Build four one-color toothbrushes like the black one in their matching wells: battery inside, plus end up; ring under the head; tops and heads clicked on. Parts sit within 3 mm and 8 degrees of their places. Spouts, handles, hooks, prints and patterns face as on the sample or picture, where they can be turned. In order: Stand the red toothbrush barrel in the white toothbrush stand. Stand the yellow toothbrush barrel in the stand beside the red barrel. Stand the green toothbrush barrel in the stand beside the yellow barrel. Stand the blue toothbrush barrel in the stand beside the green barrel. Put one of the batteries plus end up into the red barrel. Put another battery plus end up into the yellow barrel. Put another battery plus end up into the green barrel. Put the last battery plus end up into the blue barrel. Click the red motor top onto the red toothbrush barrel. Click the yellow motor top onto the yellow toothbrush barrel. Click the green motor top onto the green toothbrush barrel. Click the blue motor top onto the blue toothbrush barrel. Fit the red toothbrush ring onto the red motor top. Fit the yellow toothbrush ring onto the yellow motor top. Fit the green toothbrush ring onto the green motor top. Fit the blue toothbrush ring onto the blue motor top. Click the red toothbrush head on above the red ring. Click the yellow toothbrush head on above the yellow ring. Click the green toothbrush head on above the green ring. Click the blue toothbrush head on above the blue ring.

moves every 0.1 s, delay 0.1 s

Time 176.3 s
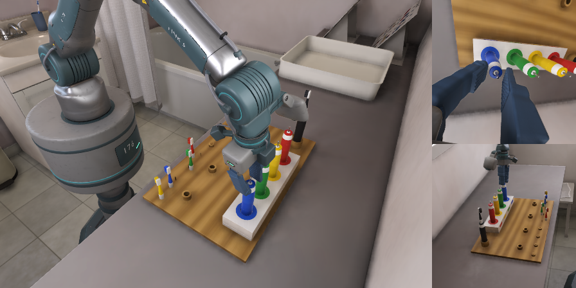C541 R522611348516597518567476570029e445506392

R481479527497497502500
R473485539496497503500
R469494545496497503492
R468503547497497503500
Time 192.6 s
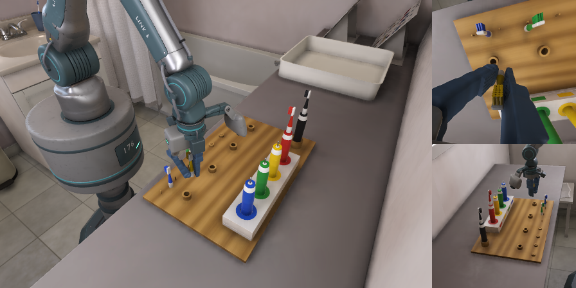C541 R487627369499600500588501547012e434493406

R547471509500494499500
R548472510500494499500
R549473510501494500500
R549473510500494500500
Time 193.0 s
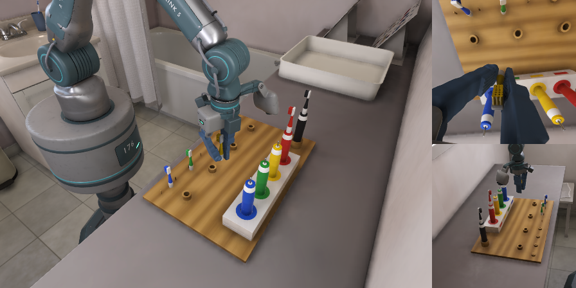C541 R506615372499600500584501554012e439494410

R549475509500494500500
R550477509500495499500
R548482509500495499500
R543488509500495499500
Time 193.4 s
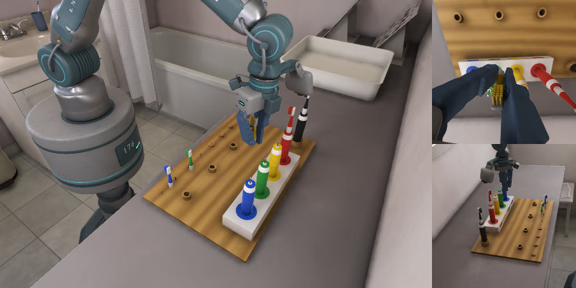C541 R527605376499600500579501561012e449500411

R530497506500496499500
R517504504
R505505501
hold
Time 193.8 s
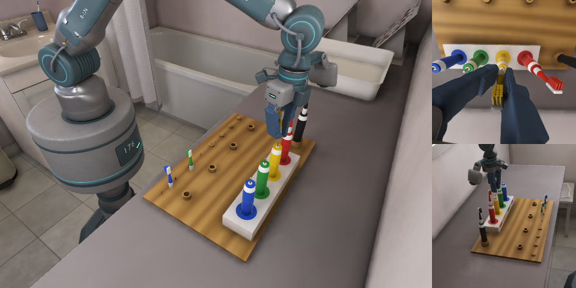C541 R541603379499600500576501565012e457507412

R499499500
hold
hold
R500501500
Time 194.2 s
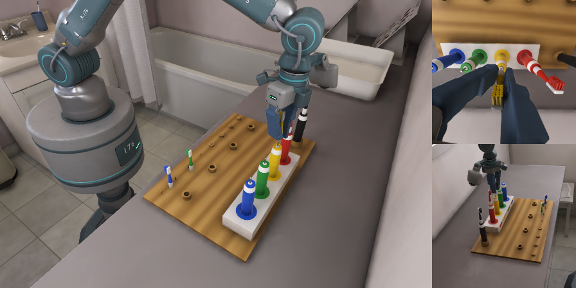C541 R541604379500600500576500565012e457507411

R500503500501501500500
R500504500
R499504500500501500500
R499504500
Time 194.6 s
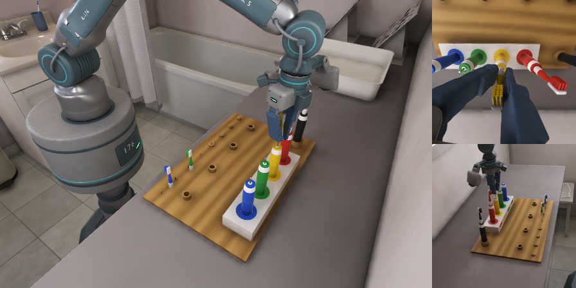C541 R542605379499600501577500564012e458508411

R499504501
R499504501
R499504500
R499505500
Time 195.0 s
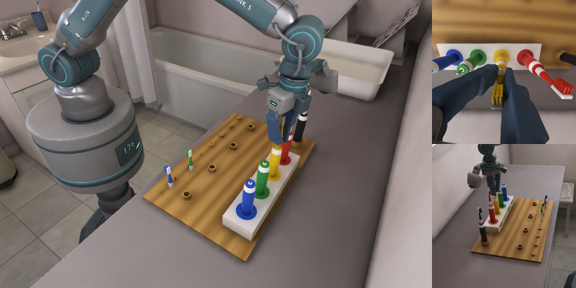C541 R542607378499600501577500564012e459509411

R499506500
R499507501
R499505501
hold
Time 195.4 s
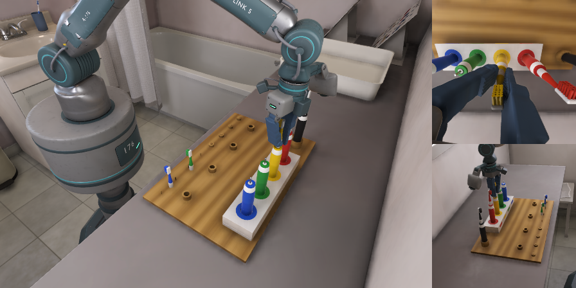C541 R542609378499600500577500564012e459510411

R499504501
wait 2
R498506500
R498509500
R498511501
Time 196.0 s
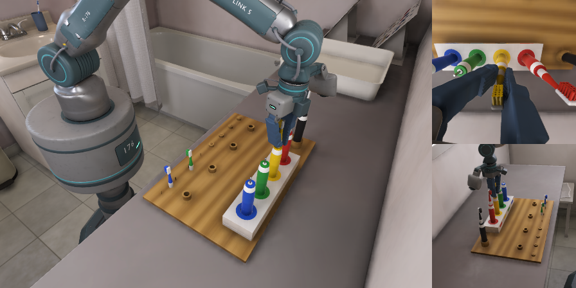C541 R542610378500600500577500564012e459510411

R499511501
hold
hold
R498506501
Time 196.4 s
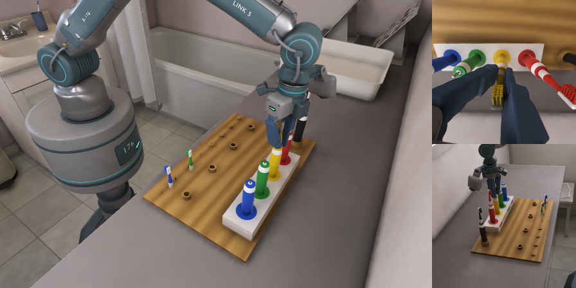C541 R542610378500600500577500564012e460511410

R498503501501500500513
R499501501
R499500501
hold
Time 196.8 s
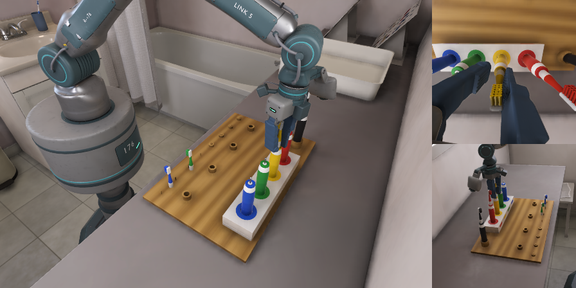C541 R542611378499600501577500564025e460511410

hold
hold
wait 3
R500497502
R501495503
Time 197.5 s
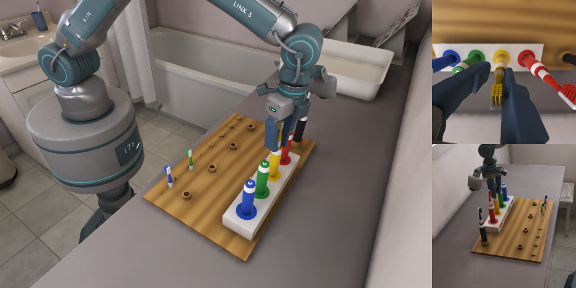C541 R542611378499600501577500564025e460510410

R501489502
R500483501
R499469500
R498457501
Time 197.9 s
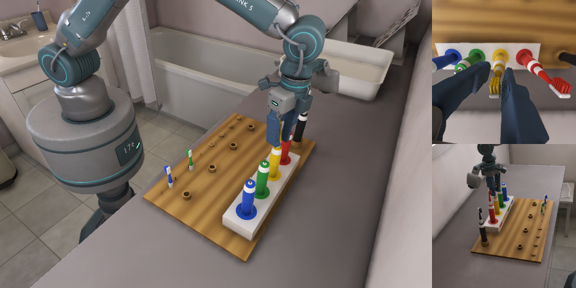C541 R542606379499600501577500564025e459509411

R492449502500499500500
R483454505500498500500
R467475509500496500500
R453499512500494500500
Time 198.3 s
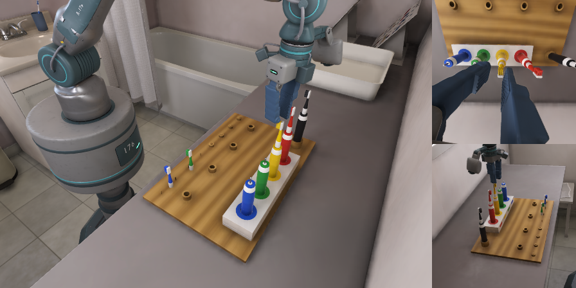C541 R538588380500600501576500565025e453503413

R447516513500494500500
R447522513500494500500
R449526514500494501500
R450528514500494501500
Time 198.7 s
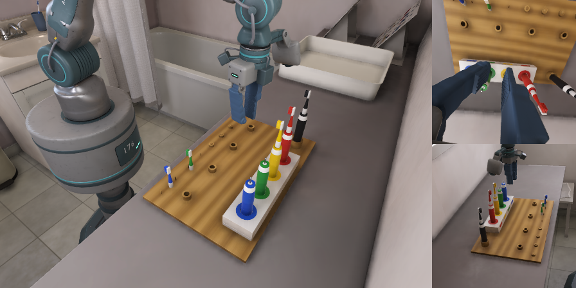C541 R517595385500600501570499572025e438491418

R451530513500494500500
R452531512500494500500
R454533512500494500500
R456534511500494500500
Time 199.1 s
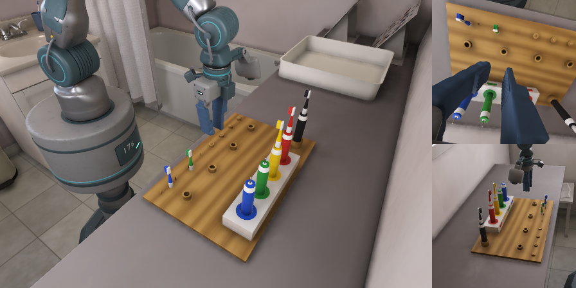C541 R498608390500600500563499578025e429486420

R461536510500494501500
R467534509500494501500
R478528506500496500500
R488519503500498500500
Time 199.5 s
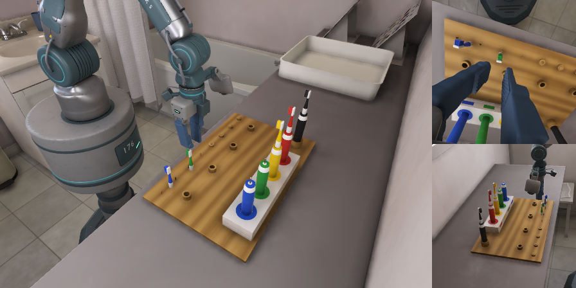C541 R483622394500600500556500583025e427485420

R495509501
hold
hold
hold
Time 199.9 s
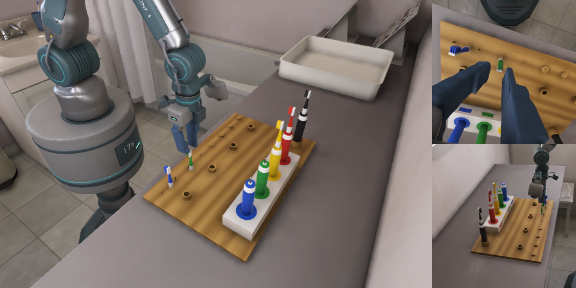C541 R481626394500600500555500583025e429486419

hold
R500511501
R500523502
R500531502
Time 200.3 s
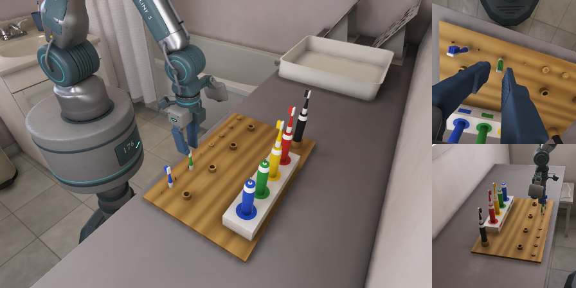C541 R481629394500600500555500583025e430487419

R500530501
R499527501499500499500
R499523501
R499518501
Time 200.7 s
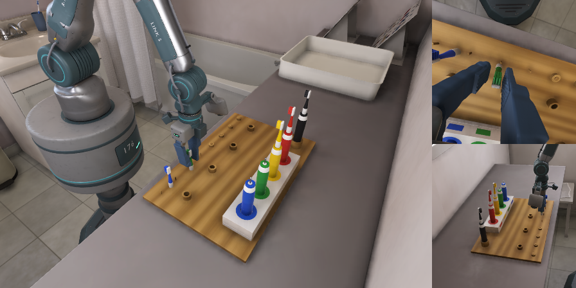C541 R482641395500600500555500583025e439493415

R499514500
R499509499
R498506498500500500475
R498503499
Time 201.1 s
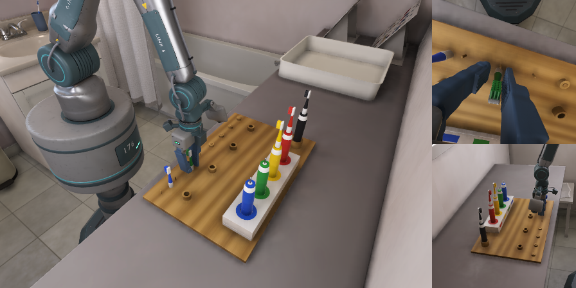C541 R482647394500600500555500583025e444496412

hold
R499500500
hold
hold
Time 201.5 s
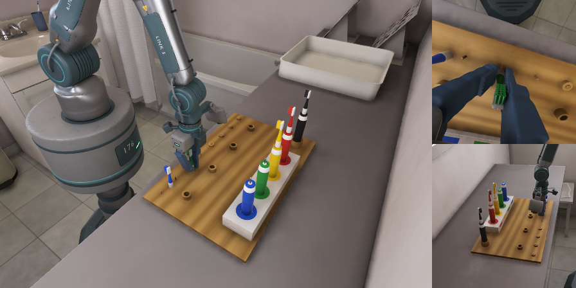C541 R481648394500600500555500583012e445497412

hold
R500499501
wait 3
R499493500
R501486499
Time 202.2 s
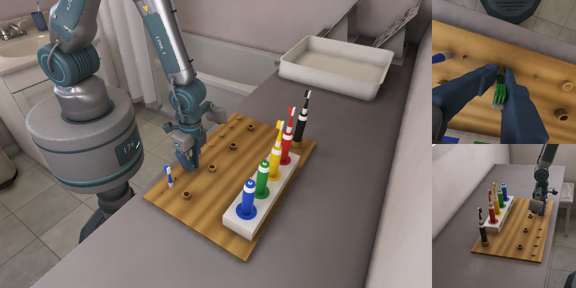C541 R482648394500600500555500583012e445497412

R506474497
R512465493500501500500
R520460488501502500500
R525459484
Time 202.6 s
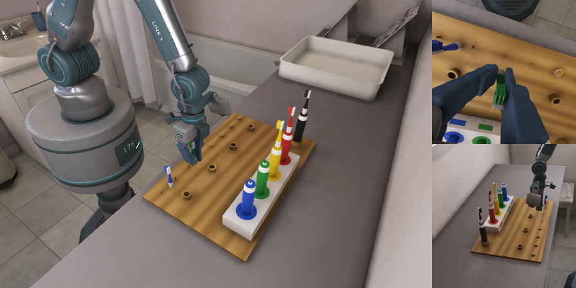C541 R485637392500600500556500583012e439493414

R531461481500502500500
R533463479
R535466478500502500500
R536467477
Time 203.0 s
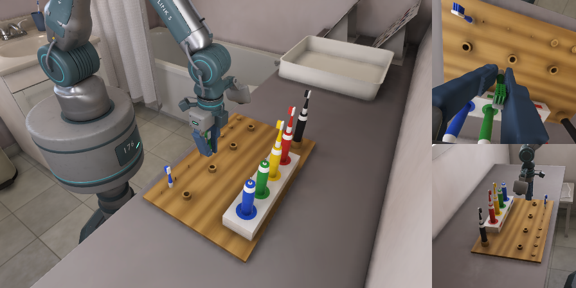C541 R498621384500600500558500581012e436491415

R538470476500502500500
R539472476
R539474476500502500500
R539476476
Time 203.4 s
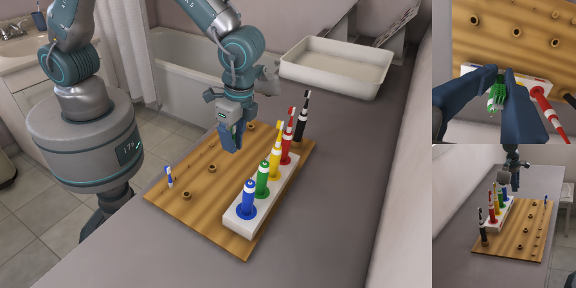C541 R514610374499600501560500580012e441495411

R538480476500501499500
R534486479500501499500
R524494485
R514501492
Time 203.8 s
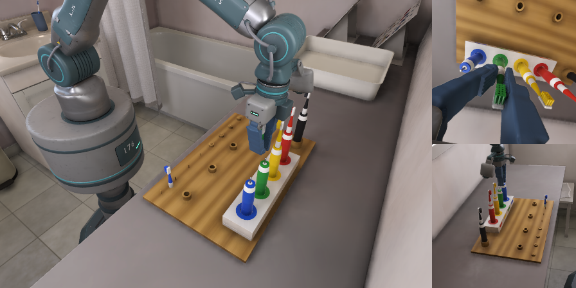C541 R528603364499600502562499579012e449502406

R505502497
R501500500
hold
R499499501500501500500
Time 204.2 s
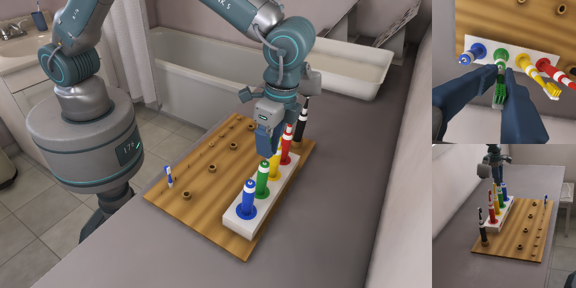C541 R531603363500600501562499579012e452506404

hold
hold
hold
R499501500
R498503500
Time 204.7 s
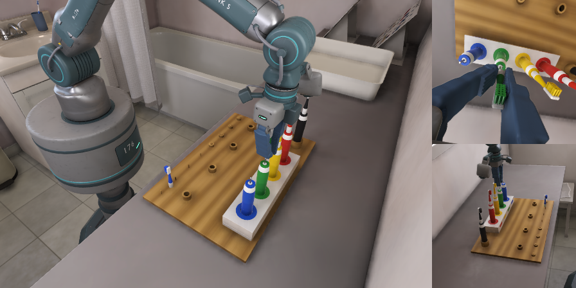C541 R531604363500600502562499578012e452506404

R498504500
R499504500
R499504501
R499504501
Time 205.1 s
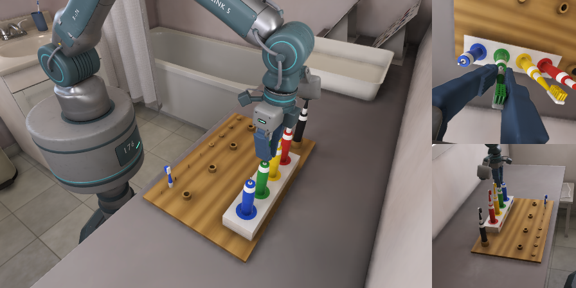C541 R531606362500600502562499578012e452506404

R499504501
R499504501
R499505501
R499506501
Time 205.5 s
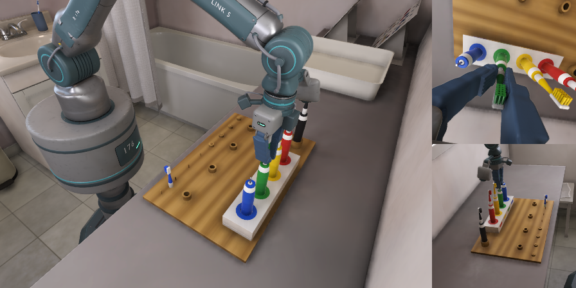C541 R531607362500600501562499578012e453507404

R499507501
R499505501
R499505501
hold
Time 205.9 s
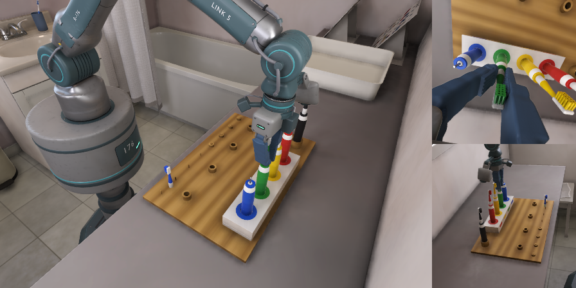C541 R531609362500600501562499578012e453507403

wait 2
R499506501
R499509501
R499511501
R499510501
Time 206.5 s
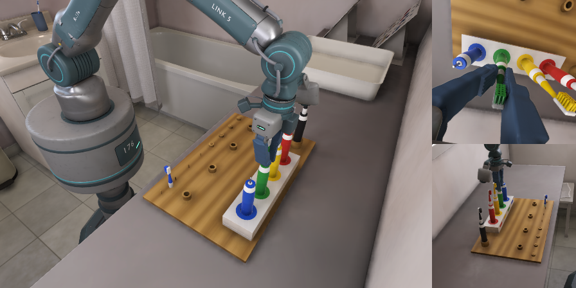C541 R531610362500600501562499578012e454508403

R498510502
hold
hold
hold
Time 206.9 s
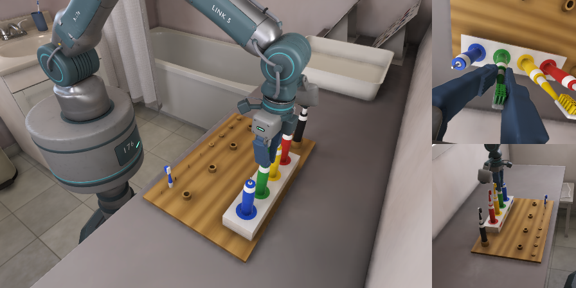C541 R531610362500600501562499578012e454508403

R499506501
R498502501501500500511
R499501502
R499500502
R499497502
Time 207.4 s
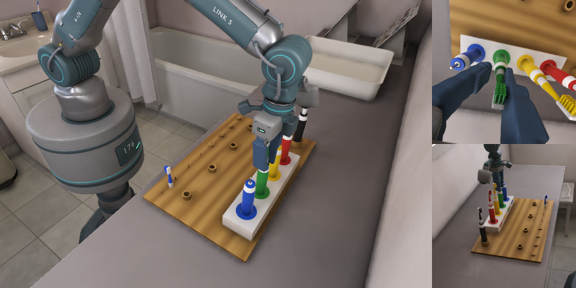C541 R531611363500600502562499578023e454508403

hold
hold
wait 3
R500497502
R501494503
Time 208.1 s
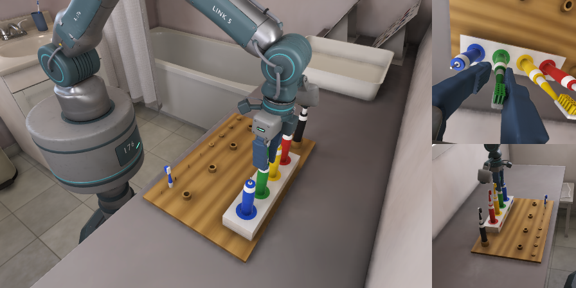C541 R531611363500600502562499578023e454508403

R501489503
R500483502
R499470501
R497457501
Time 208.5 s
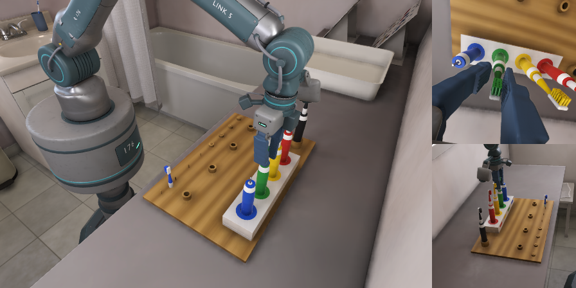C541 R532607363500600502562499578023e453507404

R489451502499505500500
R478456505499511500500
R462476508500515500500
R451497510500517500506
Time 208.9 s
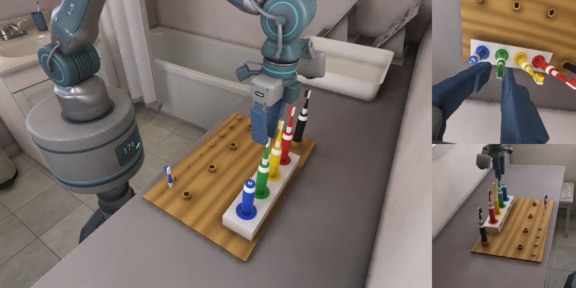C541 R527590364500600501568499574023e446500407

R445514510500518501500
R446521511500518501500
R448525510500517501500
R450527510500517500500
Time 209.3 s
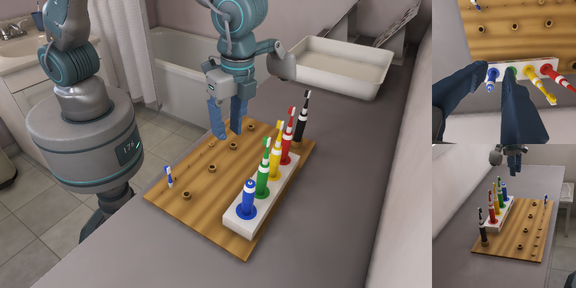C541 R507593368501600501584499555029e432490412

R452530510499518500500
R452532510499518501500
R454534509500518501500
R456535508500517501500
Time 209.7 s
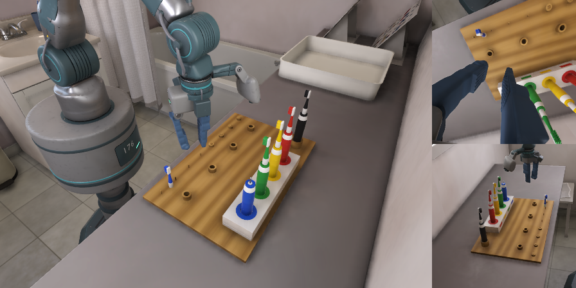C541 R487606371501600500595499532029e423485415

R462536508500516500500
R468535507499515501500
R479528505499511501500
R489519503500507501500
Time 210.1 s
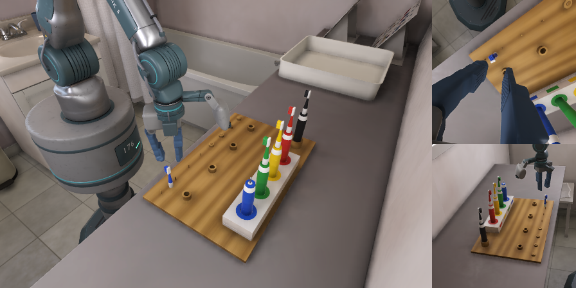C541 R472621374501600500600499509029e421485413

R496509502500503500500
R498502501
hold
hold
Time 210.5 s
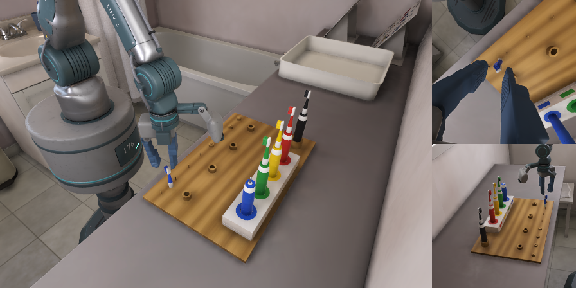C541 R469626375500600500600500503029e423486411

hold
hold
R500511501
R500524501
R500531501
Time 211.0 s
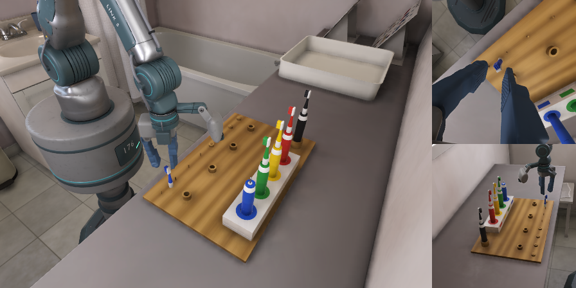C541 R469627374500600500600500503029e424487410

R500530501
R499527501
R499524501
R499518501
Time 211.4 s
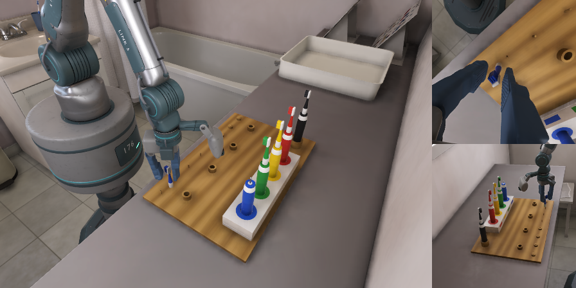C541 R469640374500600500600500503029e432493404

R499514501
R498509501
R497506501500500500471
R497502501
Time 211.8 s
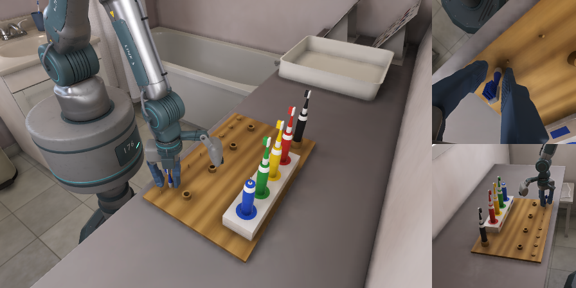C541 R469647374500600500600500503029e437497400

R498501501
hold
hold
hold
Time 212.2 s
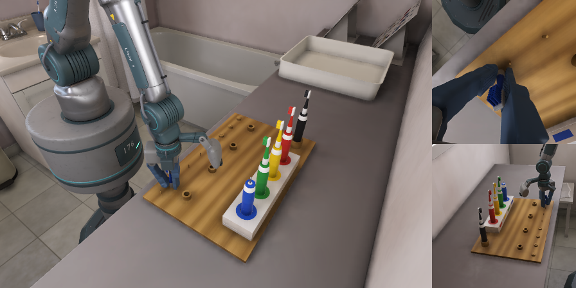C541 R468648374500600500600500503012e437497399

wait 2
R499493501
R500484501
R502470499
R506460497
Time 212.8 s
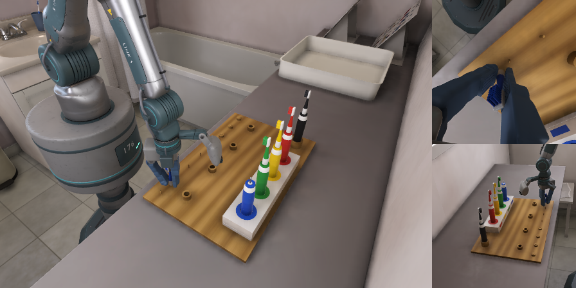C541 R469644374500600500600500503012e436495401

R514453493500499500500
R523453489
R531455484500498500500
R535460481
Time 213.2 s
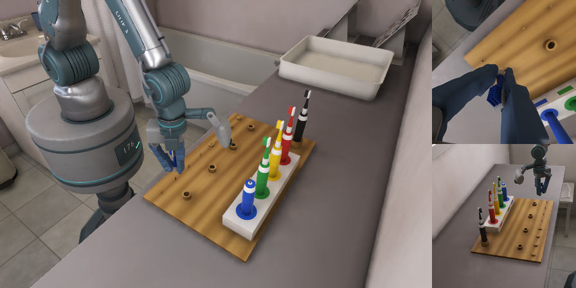C541 R475626371500600500600500504012e427489408

R538464479500499499500
R540468478500499499500
R543471477500498499500
R544474477
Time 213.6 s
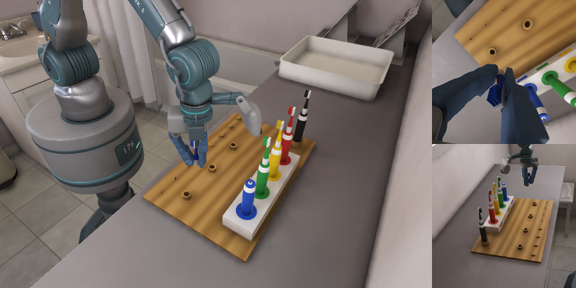C541 R491612362500600500600500506012e429489408

R545478476500499499500
R545481476500499499500
R544486476
R540491479500499499500
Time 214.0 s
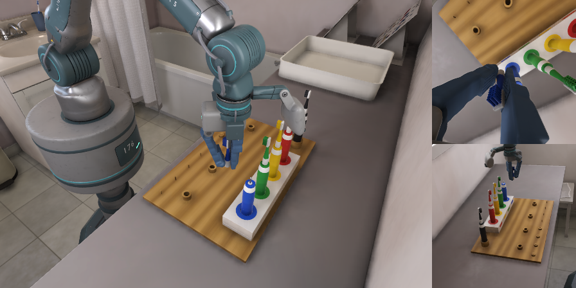C541 R510603352501600501600499508012e438496402

R528499485
R516503492499499499500
R506503497
hold
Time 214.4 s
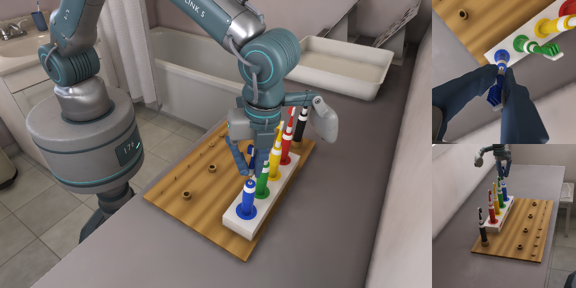C541 R521603346501600501600499509012e447505397

hold
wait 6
R499500501
R499502501
R499503501
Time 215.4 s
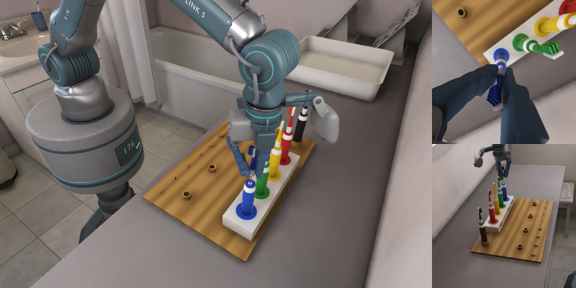C541 R521604346501600500600499509012e447505397

R499504501
R499504502
R499504502
R499504501
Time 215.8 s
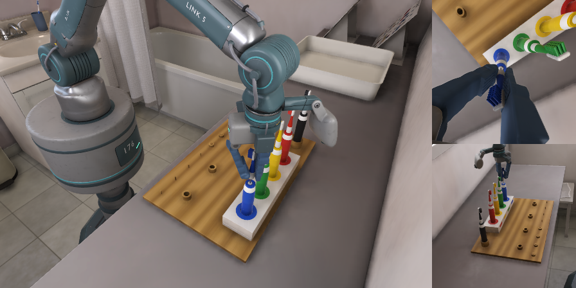C541 R521606346501600501600499509012e447506397

R499505501
R499505501
R499505502
R499506502
